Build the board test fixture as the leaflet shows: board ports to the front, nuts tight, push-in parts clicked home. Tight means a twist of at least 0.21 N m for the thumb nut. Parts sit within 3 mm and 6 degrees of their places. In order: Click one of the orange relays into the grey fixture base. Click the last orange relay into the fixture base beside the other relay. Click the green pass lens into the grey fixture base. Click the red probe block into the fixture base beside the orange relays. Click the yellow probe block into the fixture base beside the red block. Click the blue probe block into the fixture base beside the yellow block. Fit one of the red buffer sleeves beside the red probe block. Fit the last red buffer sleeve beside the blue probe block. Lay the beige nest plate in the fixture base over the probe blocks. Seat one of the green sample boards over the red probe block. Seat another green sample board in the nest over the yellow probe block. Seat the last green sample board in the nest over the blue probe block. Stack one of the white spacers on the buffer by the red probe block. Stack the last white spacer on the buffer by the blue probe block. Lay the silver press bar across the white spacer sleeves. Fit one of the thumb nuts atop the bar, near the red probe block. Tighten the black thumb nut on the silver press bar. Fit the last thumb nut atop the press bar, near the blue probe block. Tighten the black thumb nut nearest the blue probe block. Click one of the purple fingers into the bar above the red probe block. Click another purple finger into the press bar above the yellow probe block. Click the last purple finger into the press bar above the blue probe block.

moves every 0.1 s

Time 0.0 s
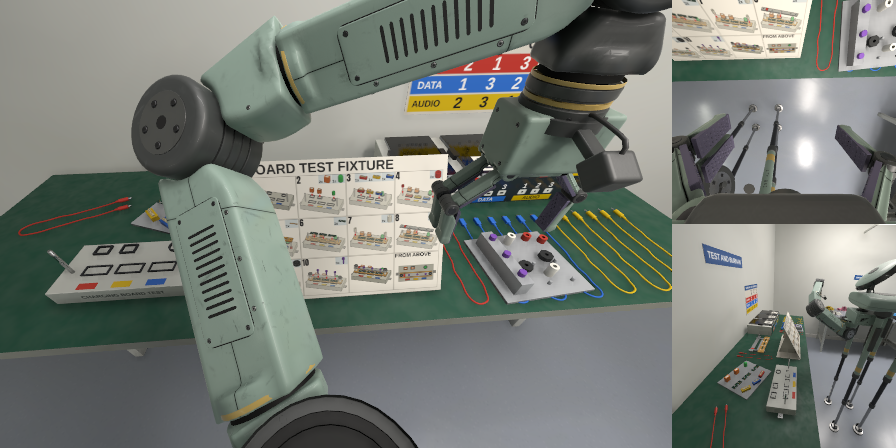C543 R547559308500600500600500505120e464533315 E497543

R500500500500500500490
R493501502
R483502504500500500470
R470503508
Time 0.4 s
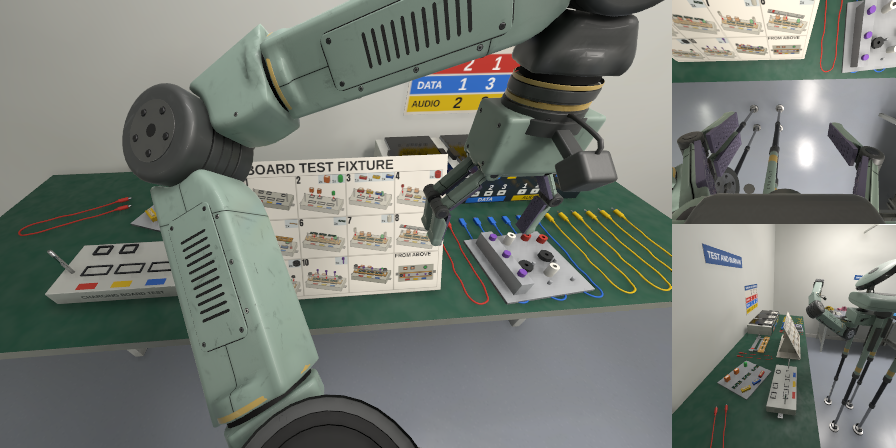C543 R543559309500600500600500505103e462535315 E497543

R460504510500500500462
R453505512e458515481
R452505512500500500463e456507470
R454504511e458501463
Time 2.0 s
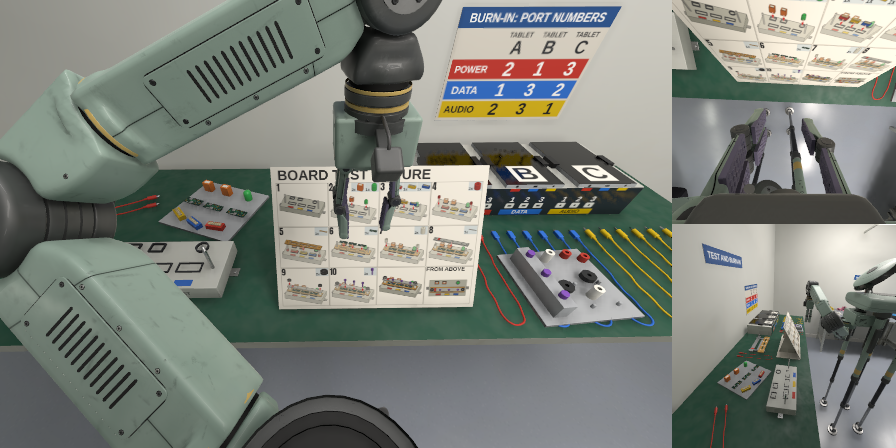C543 R509563318500600500600500506046e435540291 E497543

B544536559
B546538563
B543536560
B538531553
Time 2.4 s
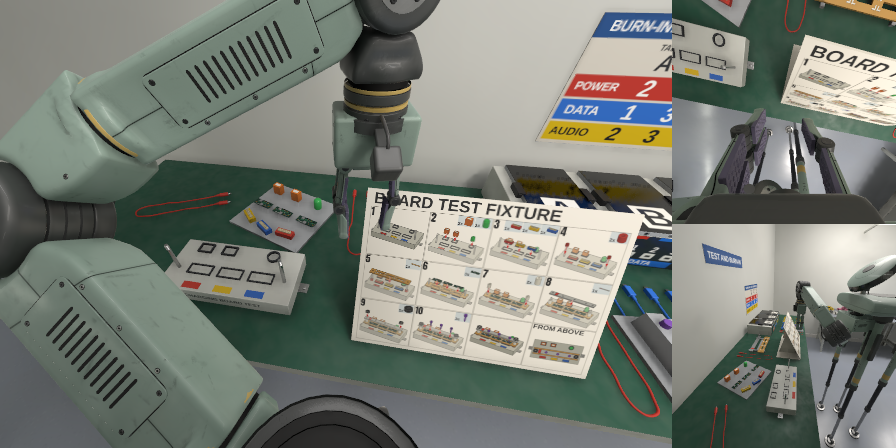C544 R509563318500600500600500506046e436541291 E497543

B529524540
B518515525
hold
hold
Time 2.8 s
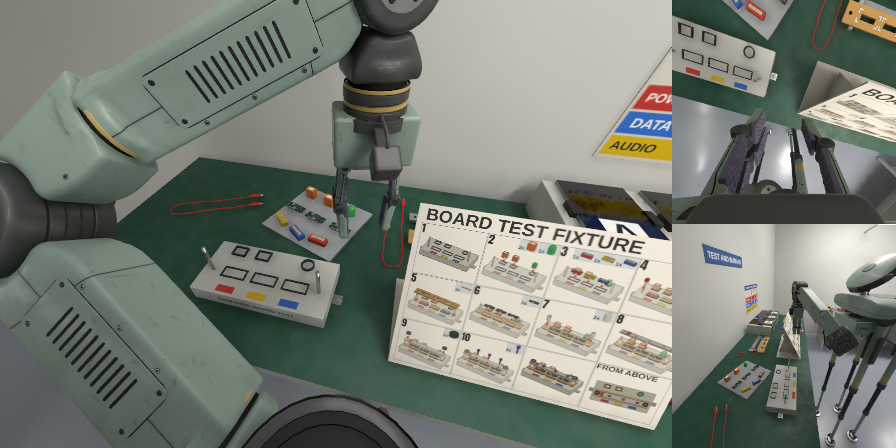C544 R509563318501600500600499506046e432541292 E497543

hold
hold
hold
hold
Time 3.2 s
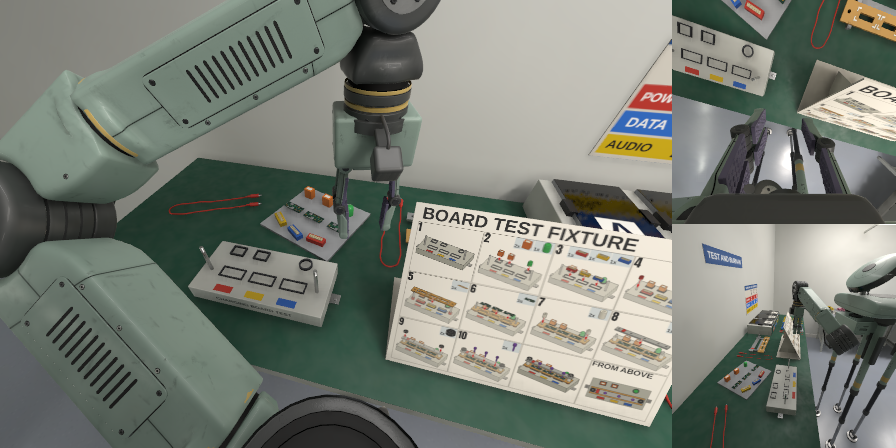C543 R509563318500600500600500506046e432541292 E497543

hold
hold
B500501500
B502506500
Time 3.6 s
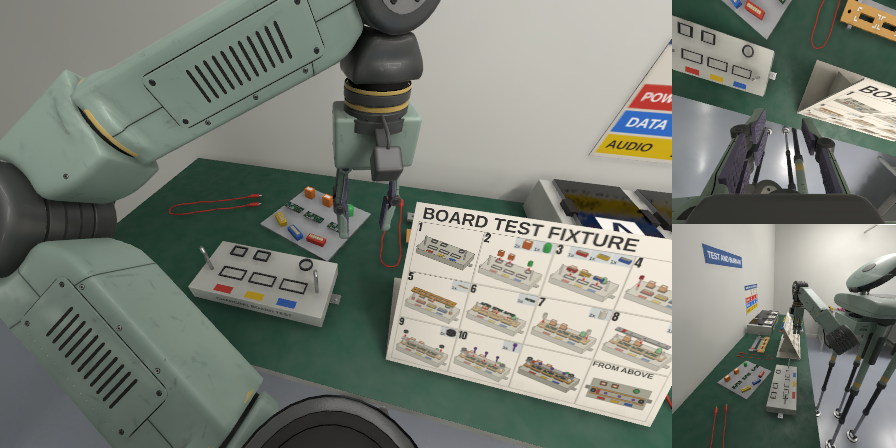C543 R509563318500600500600500505046e432541292 E497543

B505515500
B508525500
B511532501
B512535501
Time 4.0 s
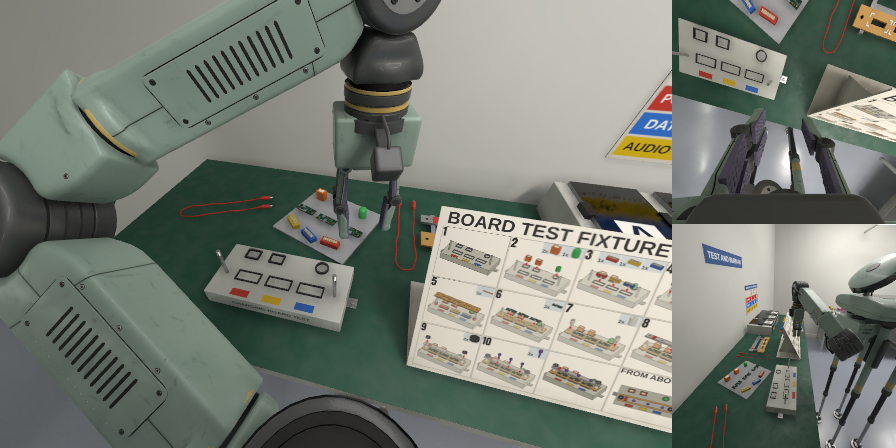C543 R509563318500600500600500506046e434541292 E497543

B512535501
B510531500
B508525500
B505516500
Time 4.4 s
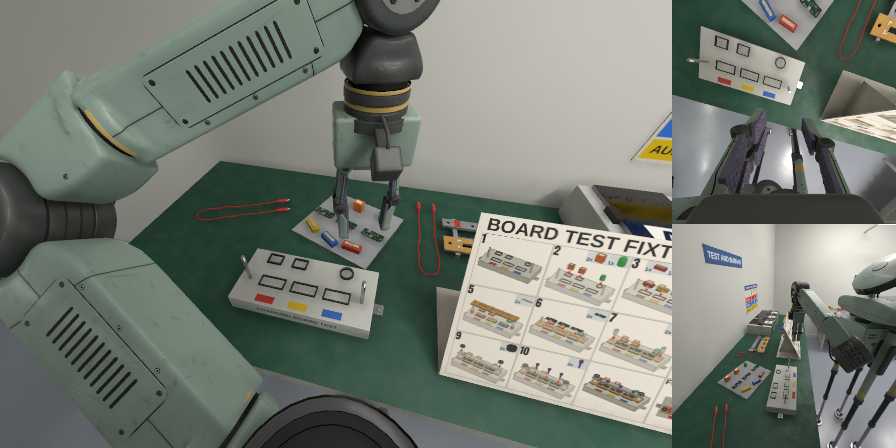C543 R509563318500600500600500506046e433541292 E497543

hold
hold
R501501501 B500500500
R499505511500497500500
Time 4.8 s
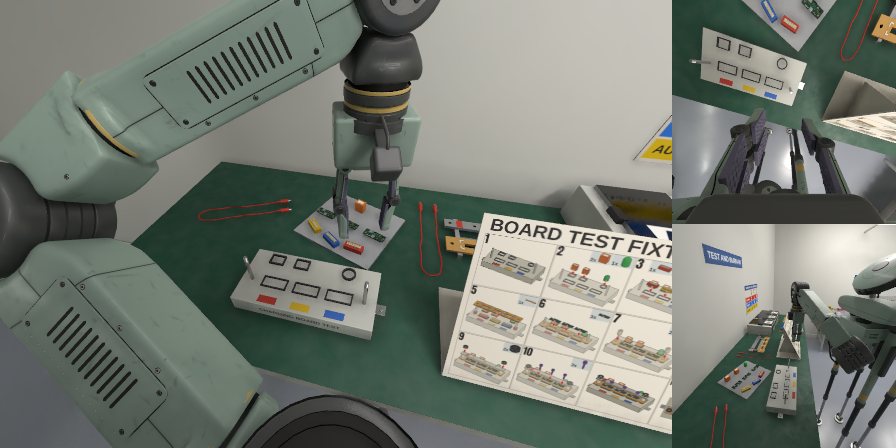C543 R509563318500600500600500506046e432541292 E497543

R498511523500493500497
R499518536500490500500
R499522545500488500496
R498524551500486500500e507505513
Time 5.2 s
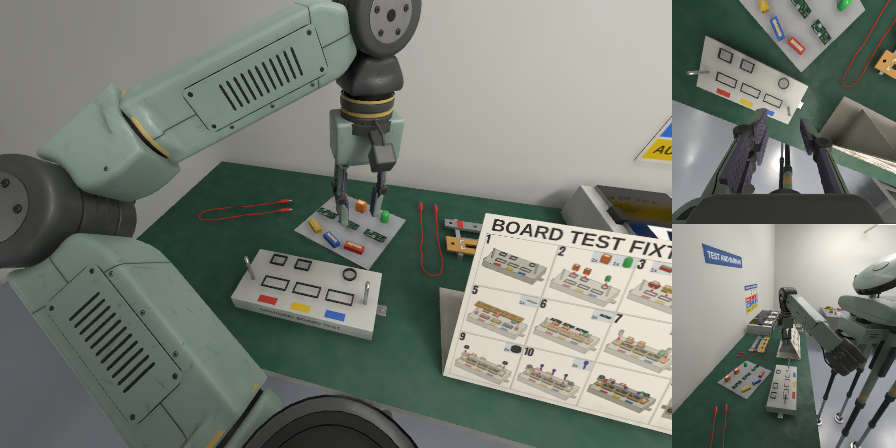C543 R508571334500600499598500521042e433543296 E497543

R498525553501485500500
R498525552501485500500
R498525550501486500497
R498525552501486500500
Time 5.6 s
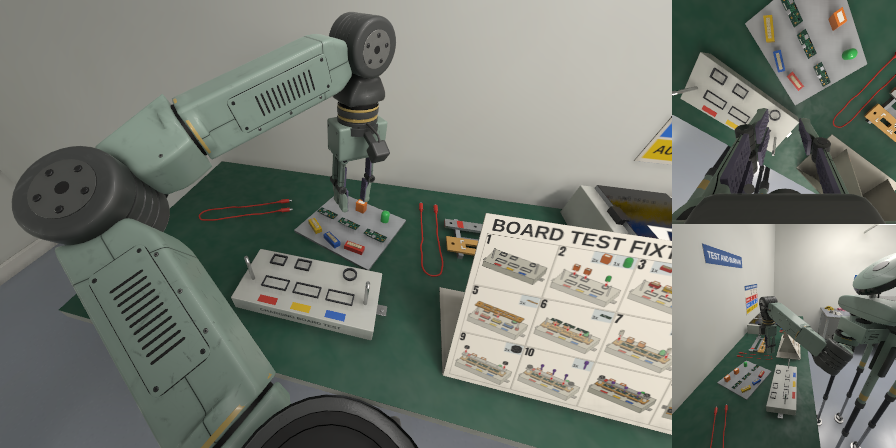C543 R508582356500600499591501541039e438546303 E497543

R498525552502486500500
R499525551502486500500
R498525551501486500497
R498525552501485500500
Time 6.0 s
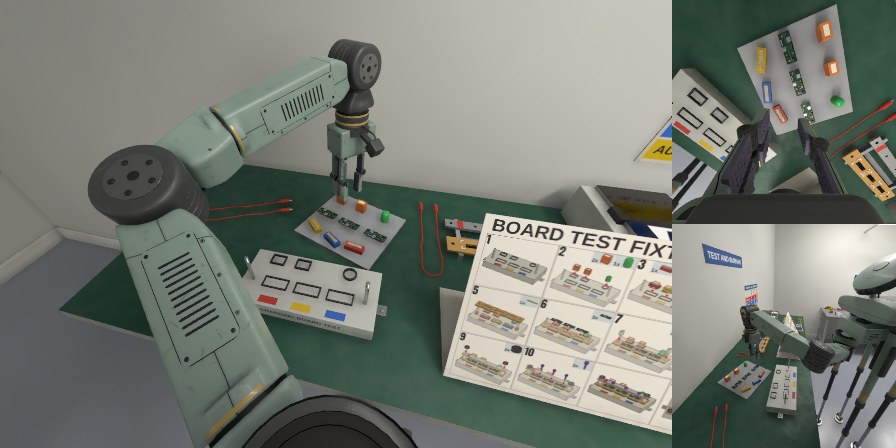C543 R507592378500600499581501559036e446551313 E497543

R498525553502485500500
R499525552502486500500
R499524551501486500497
R499524549501486500500
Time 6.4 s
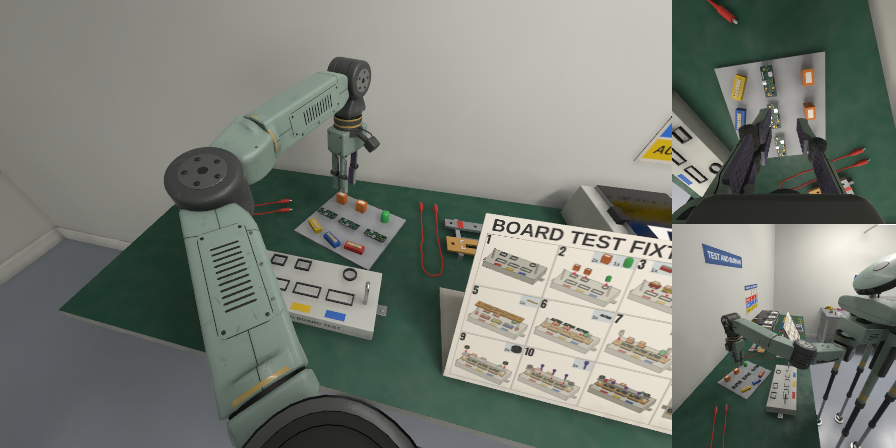C543 R506602399501600498566501575033e458556323 E497543

R498522545502487500500
R499516534502491501500
R500510522501494501500
R500505512
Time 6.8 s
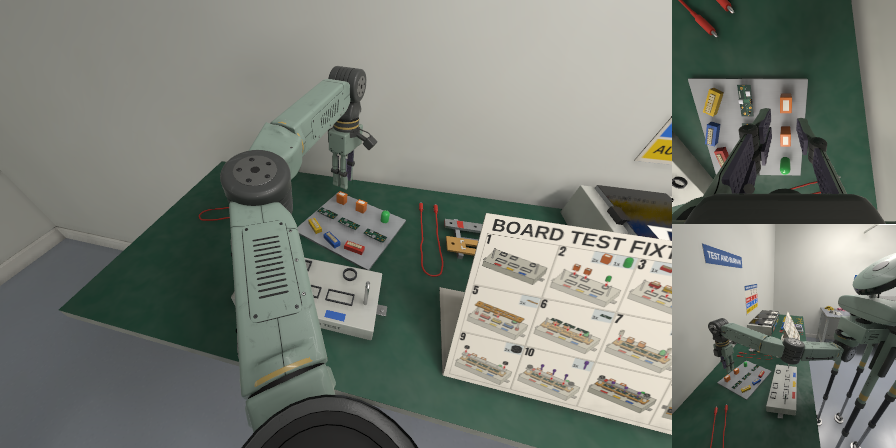C543 R505609412500600499557501582033e471561330 E497543

hold
hold
hold
hold
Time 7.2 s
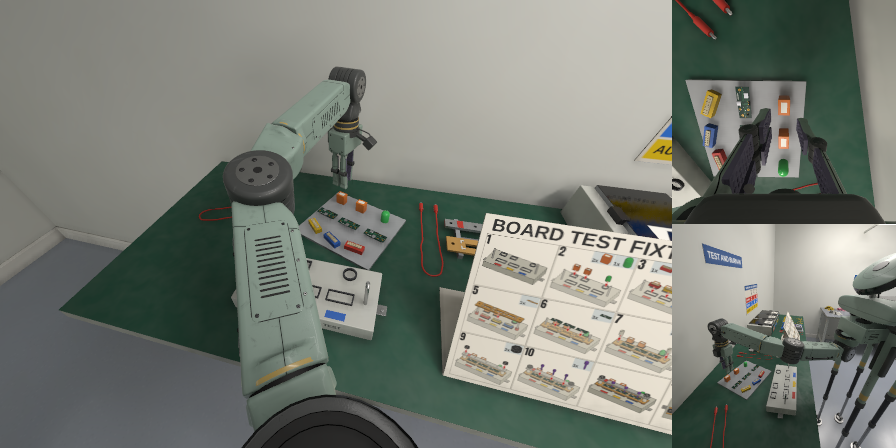C543 R505609412500600500557501582033e472561330 E497543

R498510501
R496521502
R496529503
R496529503
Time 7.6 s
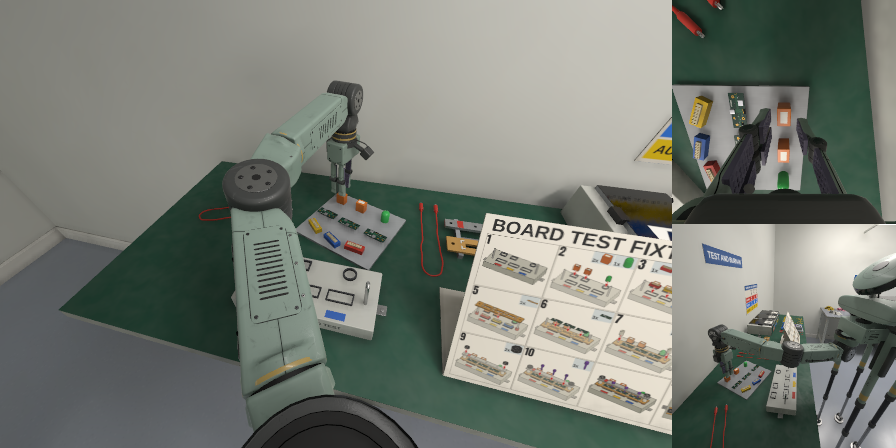C543 R504618413500600499557501582033e470565330 E497543

R497526502
R499521501
R500512500
hold
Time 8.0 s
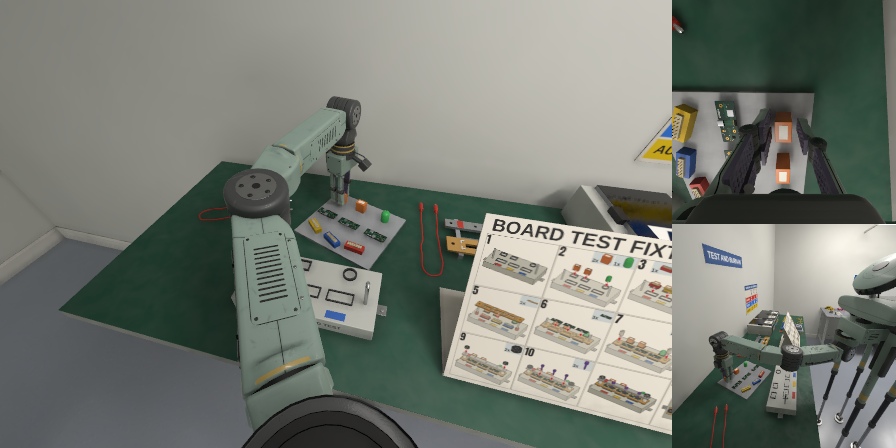C543 R504625414500600500557500582033e469569331 E497543

hold
R500500500500500500467
hold
hold
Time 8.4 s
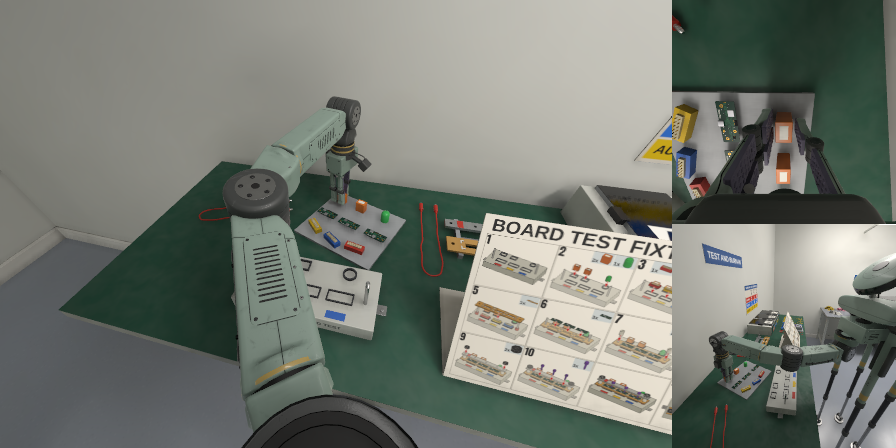C543 R503625414500600500557500582024e469569331 E497543

hold
hold
hold
hold
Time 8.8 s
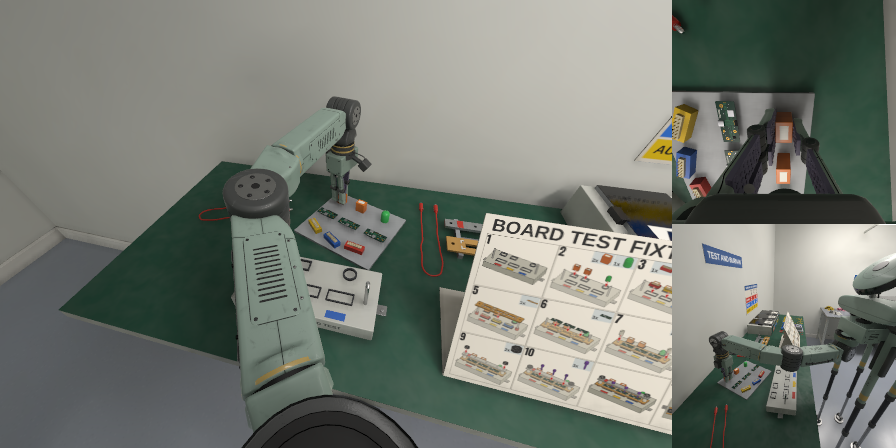C543 R504625414500600500557500582019e469569331 E497543

hold
hold
hold
R498489497
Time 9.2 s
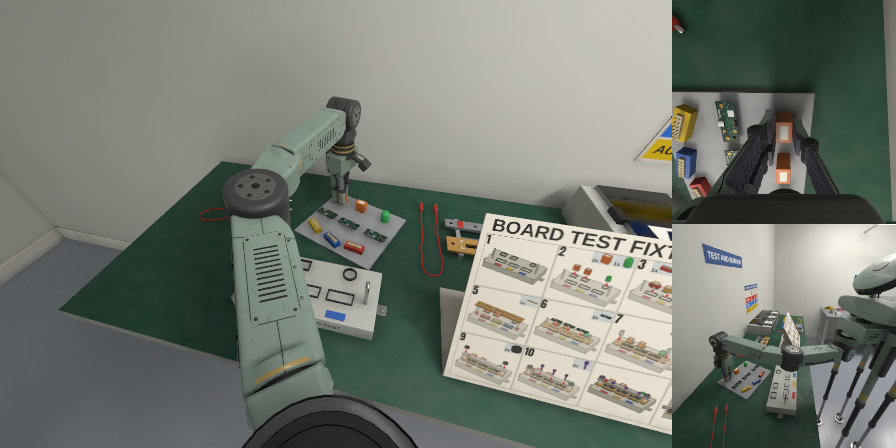C543 R503625413500600500557501582019e469569331 E497543

R495479492500499500500
R488473480501497499500
R483476469500495499500
R477480461499493500500
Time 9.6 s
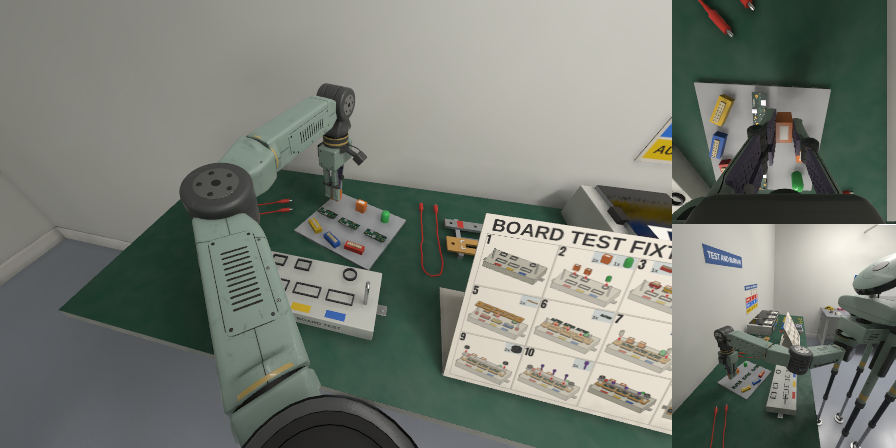C543 R498614404500600501552499585019e458563325 E497543

R475486459499493500500
R474492456499493499500
R473495455499493499500
R474496456498493500500
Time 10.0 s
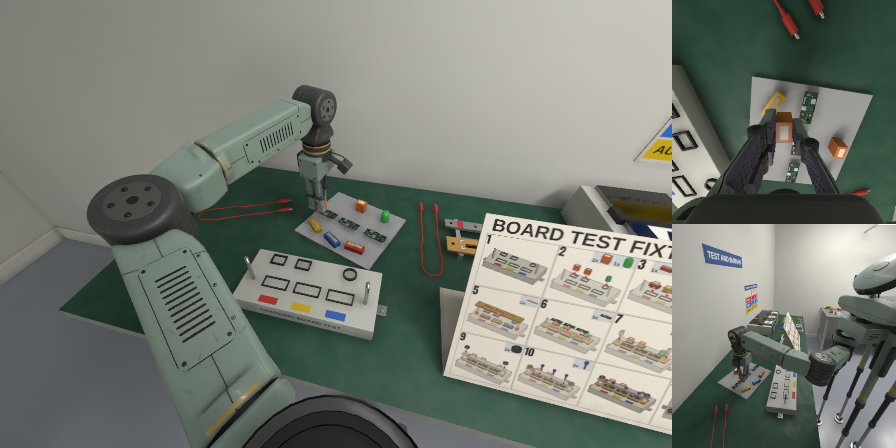C543 R487611385500600501543499590019e440560311 E497543

R474496455498492500500
R474496455499493500500
R473496454499493500500
R474496456499493499500
